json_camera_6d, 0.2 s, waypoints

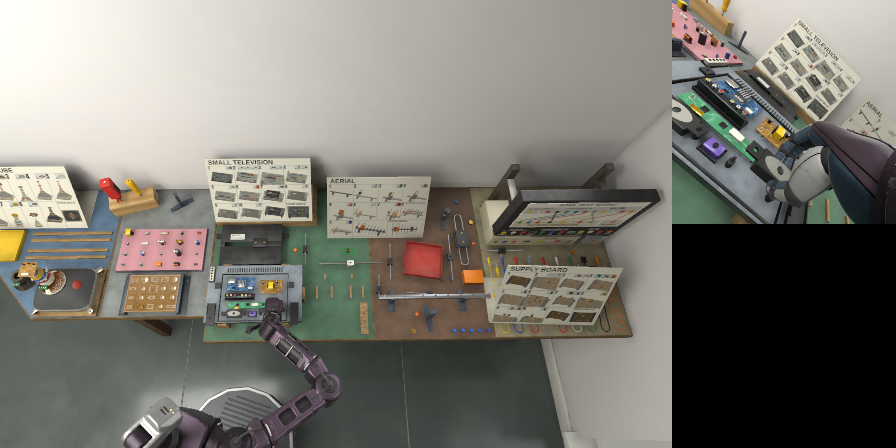R -241 322 1594, -5 37 93, -5 -93 36, 21, tips 13 20 104, 20 54 105, 6 54 105, -8 36 47, -18 35 43. Base. Camera 2472, 1 -43 -90
{"arm": {"position": [-0.241, 0.322, 1.594], "rotation": [-0.998, 0.028, -0.060, -0.048, -0.930, 0.365], "gripper": 0.021, "thumb": [0.013, 0.020, 0.104], "index": [0.020, 0.054, 0.105], "middle": [0.006, 0.054, 0.105], "ring": [-0.008, 0.036, 0.047], "little": [-0.018, 0.035, 0.043]}, "base": [0.000, 0.000, 0.000]}

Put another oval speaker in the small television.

{"arm": {"position": [-0.254, 0.329, 1.614], "rotation": [-0.997, 0.034, -0.064, -0.055, -0.929, 0.365], "gripper": 0.007, "thumb": [0.013, 0.036, 0.100], "index": [0.019, 0.048, 0.103], "middle": [0.005, 0.047, 0.103], "ring": [-0.009, 0.035, 0.047], "little": [-0.018, 0.035, 0.043]}, "base": [0.000, 0.000, 0.000]}
